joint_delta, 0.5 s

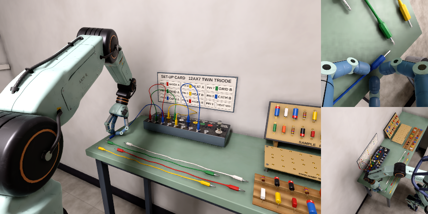R joints -34 53 67 8 77 -95, 380 342 13, -48 -5 -88, -52 82 24, 17, tips 0 -17 133, 14 8 132, -14 8 133. Torso joints 231. Base. Camera -65 -344 428, 71 61 -34, 64 -76 -3

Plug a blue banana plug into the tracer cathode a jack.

R502506511503482500499t500500500i500500500m500500500
